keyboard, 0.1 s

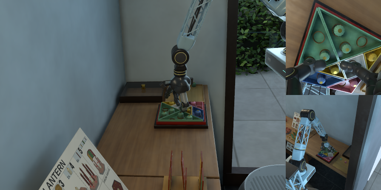R 140 682 1512, -2 100 8, -24 -9 97, 31, tips 0 -29 158, 30 121 160, 0 26 160, -30 121 160. Base. Camera 1551, -2 37 93, 100 6 0

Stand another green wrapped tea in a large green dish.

> w26 e1 z2
